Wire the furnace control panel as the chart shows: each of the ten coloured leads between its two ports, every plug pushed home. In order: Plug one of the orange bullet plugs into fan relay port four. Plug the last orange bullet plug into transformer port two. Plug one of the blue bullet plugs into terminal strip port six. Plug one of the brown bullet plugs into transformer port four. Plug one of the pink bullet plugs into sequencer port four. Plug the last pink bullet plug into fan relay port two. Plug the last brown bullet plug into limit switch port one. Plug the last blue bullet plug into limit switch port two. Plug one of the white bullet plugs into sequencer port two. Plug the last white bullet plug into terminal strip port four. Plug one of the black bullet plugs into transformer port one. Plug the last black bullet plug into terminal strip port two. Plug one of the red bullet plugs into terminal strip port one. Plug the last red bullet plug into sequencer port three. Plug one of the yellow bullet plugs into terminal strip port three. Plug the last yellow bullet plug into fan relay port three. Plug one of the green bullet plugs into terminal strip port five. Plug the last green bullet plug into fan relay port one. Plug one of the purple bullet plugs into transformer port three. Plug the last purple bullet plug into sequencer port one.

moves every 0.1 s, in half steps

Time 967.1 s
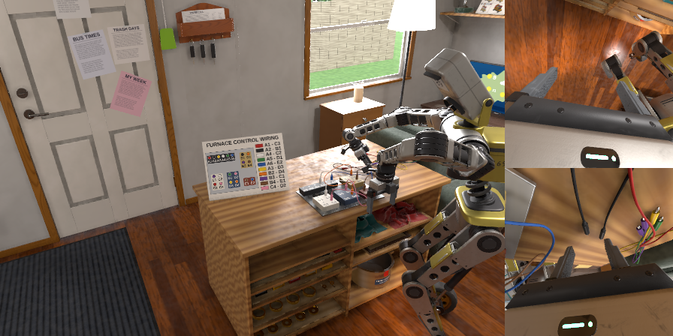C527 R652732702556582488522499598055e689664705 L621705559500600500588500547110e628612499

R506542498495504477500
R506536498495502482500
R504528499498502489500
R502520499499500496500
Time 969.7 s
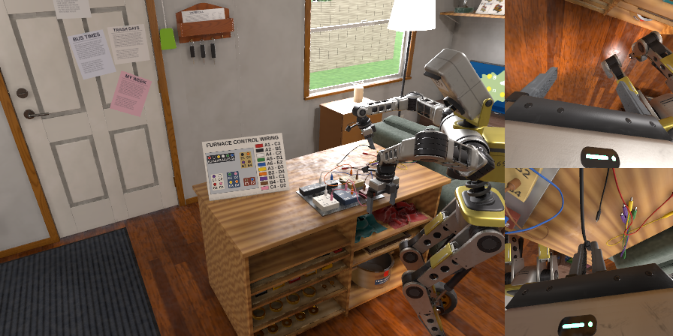C527 R652702701535594498507499600011e703646712 L620705559500600500588500547110e628612498

R479440490502486535500
R467450483500486533500
R455464479500484533500
R446482476499484534500
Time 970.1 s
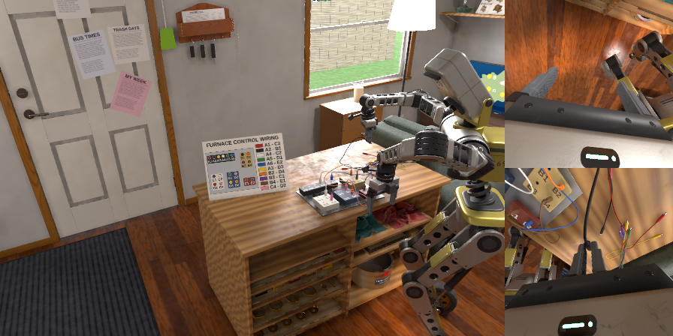C527 R644692697510600501496499600011e708644713 L620705559500600500588500547110e628612499

R444494473497486535500
R441500469496486534500
R440500470496486534500
R440500470494486535500
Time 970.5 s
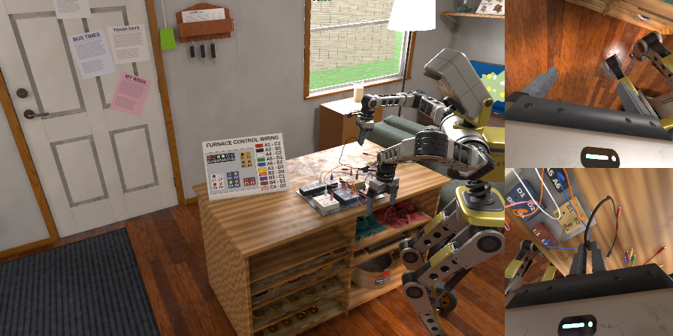C527 R633692691488599499487500599011e708644713 L620705559500600500588500547110e628612499

R441500472494486535500
R442502471494486535500
R442508471493484536500
R449522474492484534500
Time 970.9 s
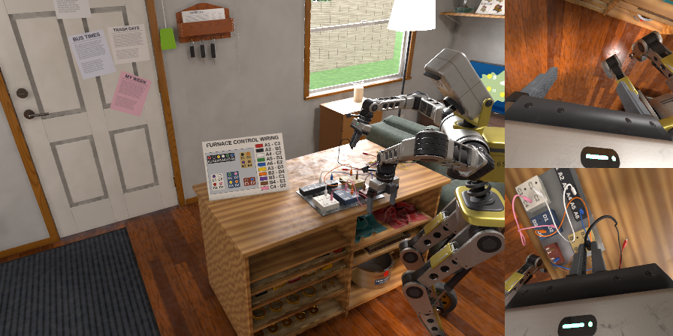C527 R619693684460591490474500597011e708646713 L620705559500600500588500547110e628612499

R458538480492486534500
R470552487489486534500
R483562492488486532500
R493570497488486532500
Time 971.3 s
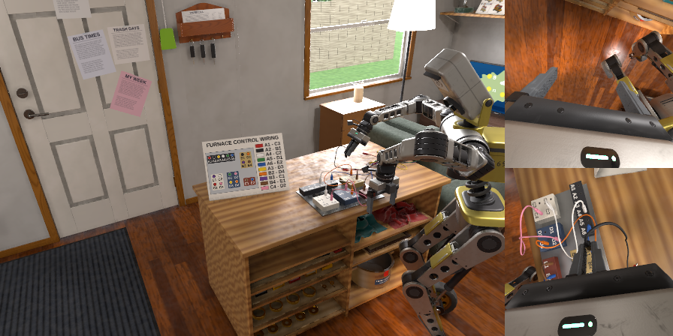C527 R613704681442578477464500593011e713651713 L620705559500600500588500547110e628612498

R497576499490488528500
R499584503494494516500
R501588502
R502570499
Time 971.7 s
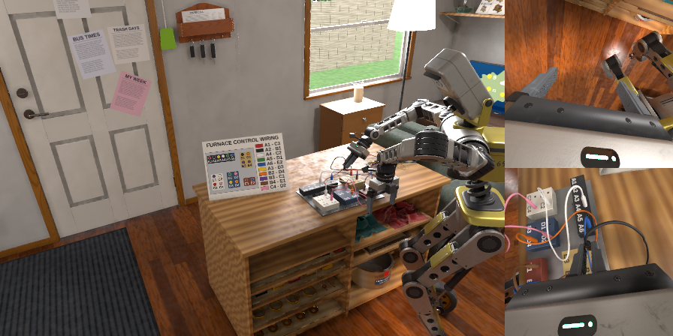C527 R612722681435571472460500592011e714656712 L620705559500600500588500547110e628612498

R503548501e484508498
R501528502
R501516502
hold
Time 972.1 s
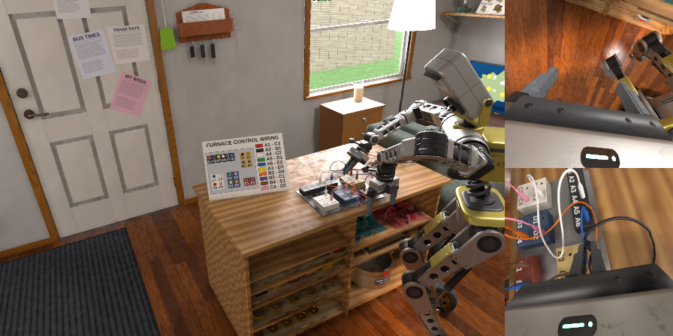C527 R613727681435571472460500592011e712658712 L620705559500600500588500547110e628612498

R500502500
hold
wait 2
R499506498
R499514498
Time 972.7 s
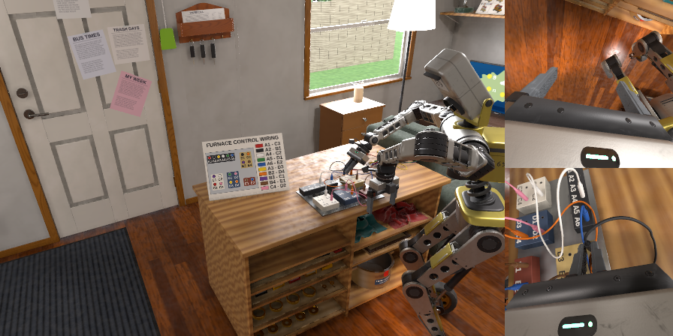C527 R612728681435571472460500592011e711658712 L621705559500600500588500547110e628612498

R499516498
R500516500
R500518500
R500524500
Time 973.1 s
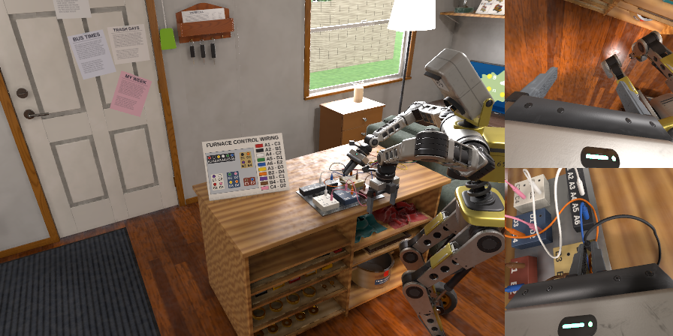C527 R612730681434570472460500592011e711659712 L621705559500600500588500547110e628612498

R500534500
R503542501
R504534499
hold
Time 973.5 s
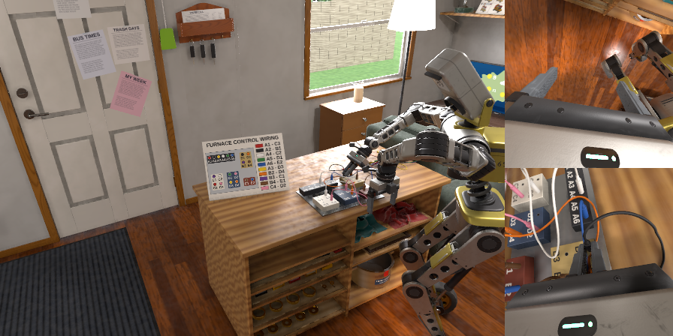C527 R612732681433569472460499592011e710660712 L621705559500600500588500547110e628612499

R503520501
R503512501
hold
hold
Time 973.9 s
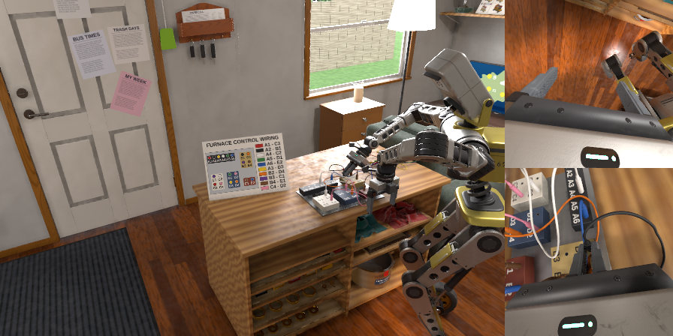C527 R612732681434570472460499592011e710660712 L621705559500600500588500547110e628612498

hold
R500502500500500500500
hold
hold
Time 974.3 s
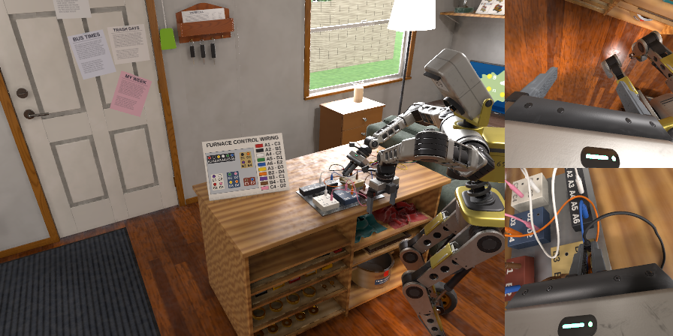C527 R612732681434569472460499592011e710660712 L621705559500600500588500547110e628612498

hold
R500500500500500500500
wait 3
R500500500500500500514
R500500500500500500509
hold
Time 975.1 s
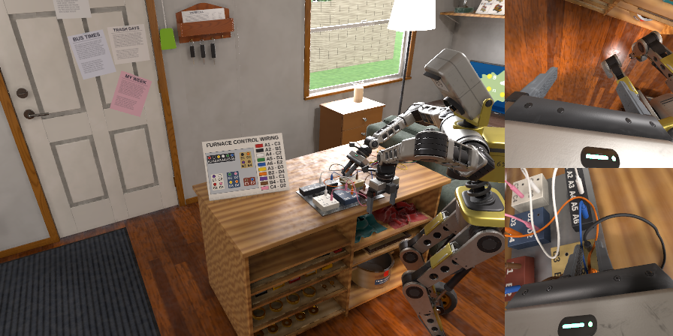C527 R612732681433569472460499592024e710660712 L620705559500600500588500547110e628612498

hold
R503498501501500497500
R513474506501500494500
R527442511
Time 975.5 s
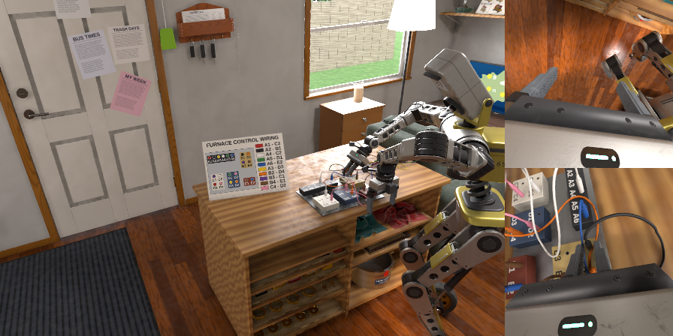C527 R613731681434570472460500592020e712659712 L620705559500600500588500547110e628612498

R533416514
R533406514
R530408513500500493500
R527414511499504484500
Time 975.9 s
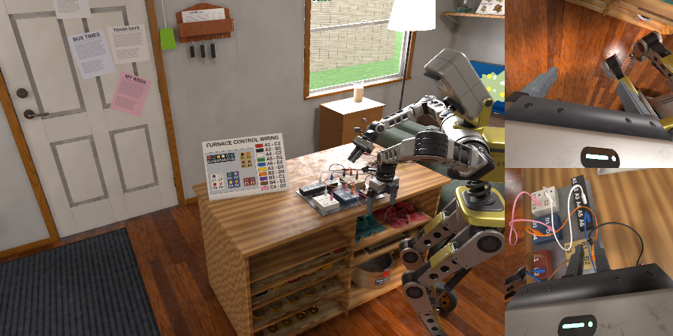C527 R620711684436572473461500592020e723651713 L621705559500600500588500547110e628612498

R520422508500506474500
R517432508500508467500
R523444513500508464500
R534454518500508464500
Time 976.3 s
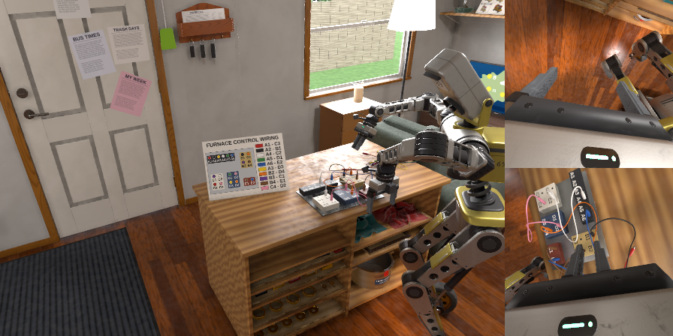C527 R625696687452584476467508594020e723648713 L620705559500600500588500547110e628612498

R543470525502508463500
R550486529502510463500
R554496531502510463500
R555500533502510463500
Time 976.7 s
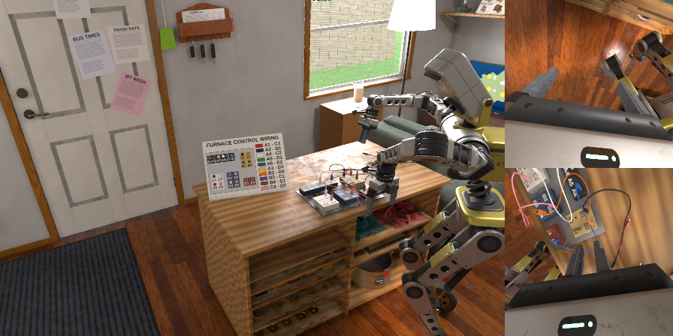C527 R636692693475595480477515596020e721647713 L620705559500600500588500547110e628612498

R555500533502510463500
R557500532502510463500
R557500532503510465500
R557502532503510465500
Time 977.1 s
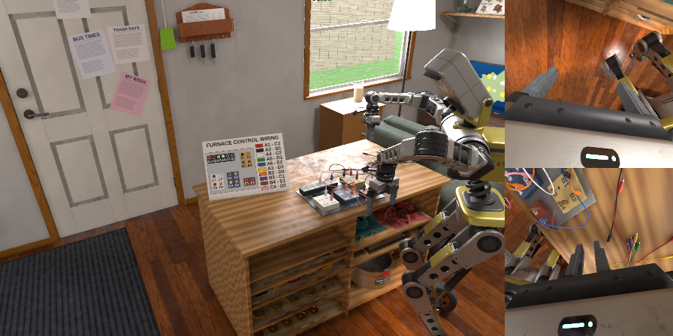C527 R648691700500598482488518598020e720647713 L620705559500600500588500547110e628612498

R556510530503510465500
R553522530505510463500
R543538525505510463500e482502502
R531552518505512463500e472504502
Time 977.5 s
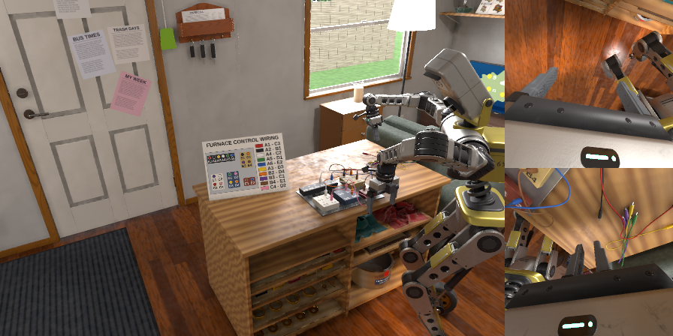C527 R659696706524596484501516599020e718647713 L621705559500600500588500547110e628612498

R520560513506512465500
R514566507506512465538
R511570505506512465500
R508570504506512465500
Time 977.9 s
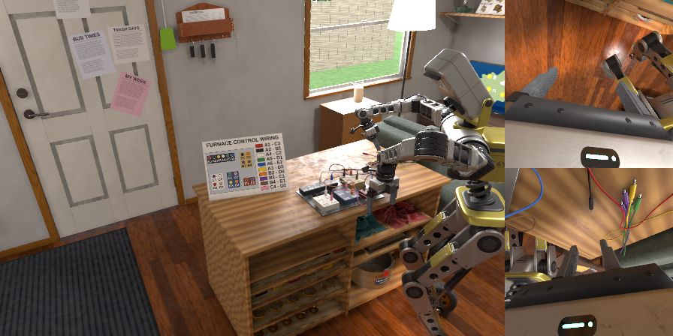C527 R663710708547587484514510599056e708651712 L621705559500600500588500547110e628612498

R505570504507512467500
R504570502505512468500
R504564502504510473500
R503554501504506481500
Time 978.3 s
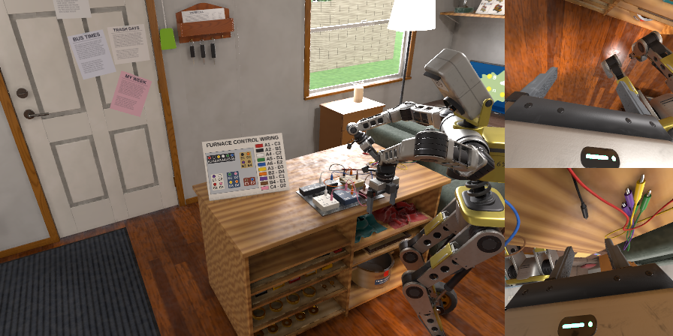C527 R664725709565574482524502597058e695659709 L620705559500600500588500547110e628612498

R500538500503502491500
R500524500
R500512500500500500500
R500506500
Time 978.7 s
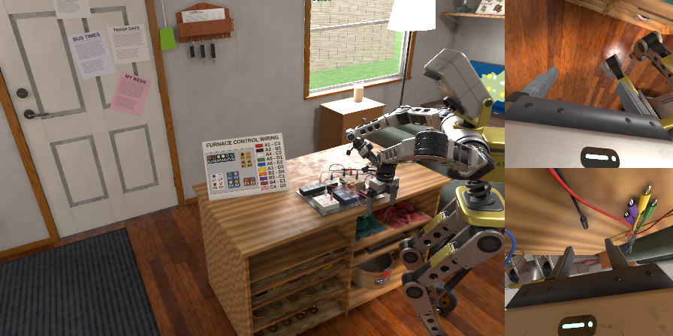C527 R664731709569571482525500597058e691662707 L621705559500600500588500547110e628612498

hold
hold
R500518500499502496467
R500536500498504489500
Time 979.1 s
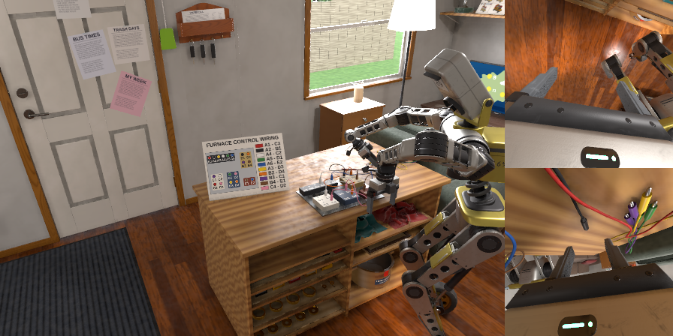C527 R664731709569570482525500597056e690663706 L621705559500600500588500547110e628612498

R500542500498504489500
R500538500497502492500
R500530500498500494500
R498522501
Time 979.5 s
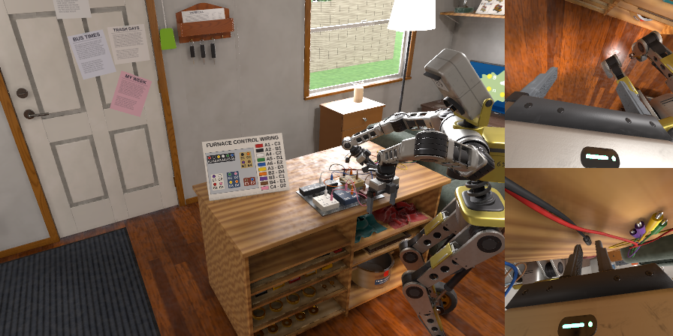C527 R664740709574564479527500596025e683670701 L621705559500600500588500547110e628612498

R501512502
R501506502
hold
hold
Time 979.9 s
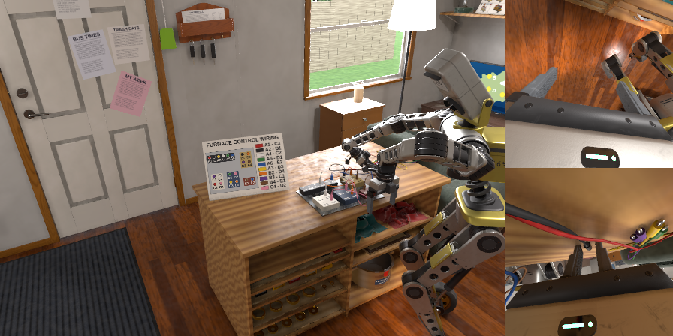C527 R664742709574564479527500596025e682671700 L620705559500600500588500547110e628612498

R499500498500502500475
hold
R500500500500500500500
hold
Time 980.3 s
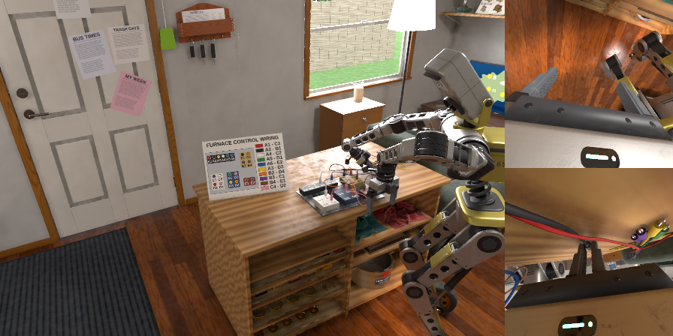C527 R664742709574564479528500596011e682671700 L620705559500600500588500547110e628612498

hold
hold
R500470500501500504500e518472519
R497440499504502509500e535450535
R496418501505504516500
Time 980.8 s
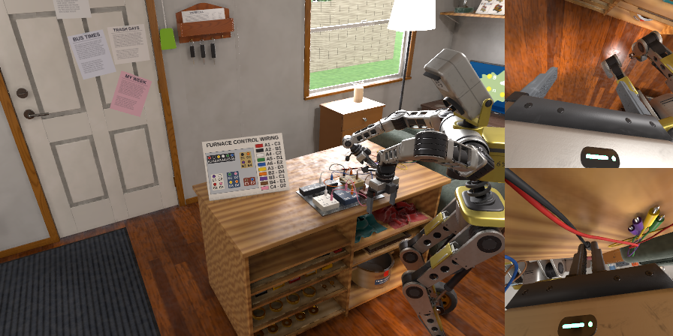C527 R664736709571567480528499596010e686665704 L620705559500600500588500547110e628612498

R491410501505506523500
R487404506507508524500
R482400509508508526500
R476402511509506525500
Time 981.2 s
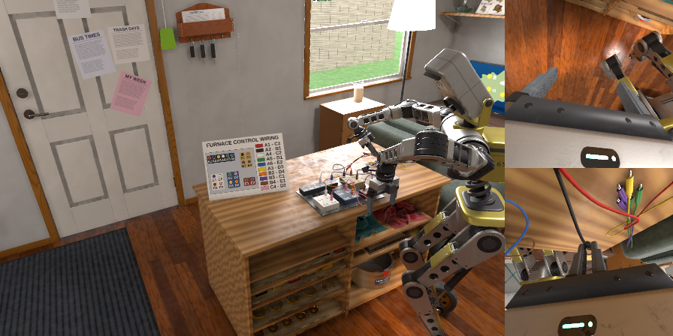C527 R661716710557580481533500595010e699654711 L620705559500600500588500547110e628612498

R469404511509506525500
R454412506509506525500
R438424500510506527500
R420446491510506527500e469476497
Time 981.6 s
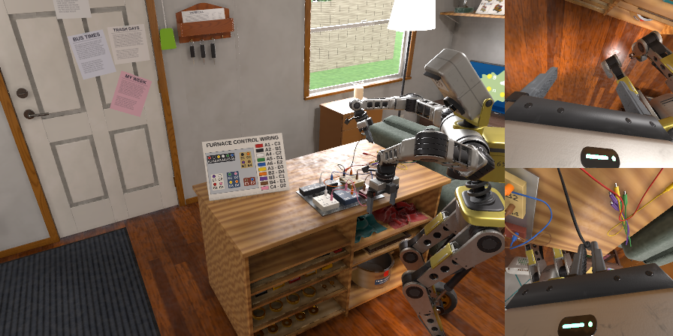C527 R651697711539591485537500593010e701648712 L621705559500600500588500547110e628612498

R405466484512508528500e457480490
R398484476513506527500
R396494470513506527500
R396498466514506529500
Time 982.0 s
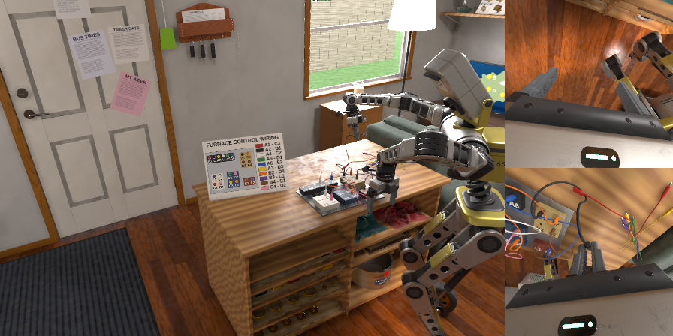C527 R630692706519598492542499591010e691645709 L621705559500600500588500547110e628612498

R398500462514508529500
R401500455514508529500
R404502449513506527500
R408502444513506527500e457498475
